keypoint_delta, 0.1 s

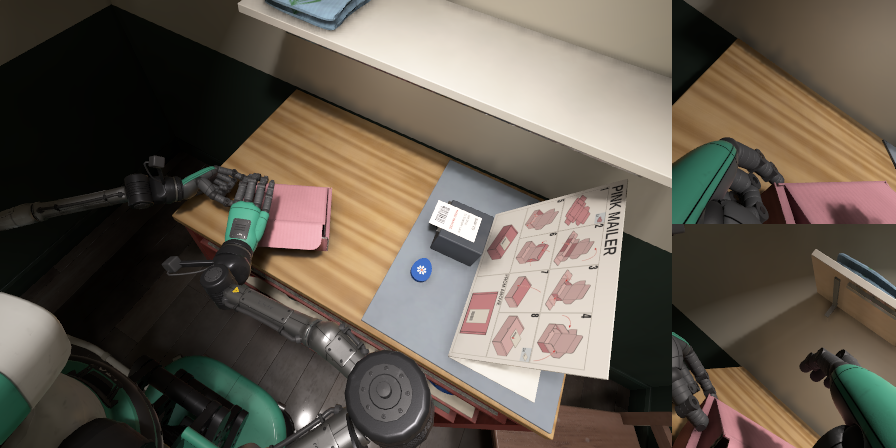R -151 658 396, 7 80 60, 10 -60 79, 96, tips 16 -37 105, 21 130 107, 4 130 108, -12 130 104, -31 124 84. L -202 720 500, 91 34 -24, -19 -17 -97, 49, tips 18 -3 124, 15 -91 126, 6 -44 74, -10 -40 66, -22 -39 60. Base. Camera 1640, 5 87 50, 100 -6 0

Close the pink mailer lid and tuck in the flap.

R500502512501500500501500500t500500501i500500500m499500500r500500500l500500500 L501505497498503497500503506t483500498i500500499m500500500r500500499l500500500 B500500500
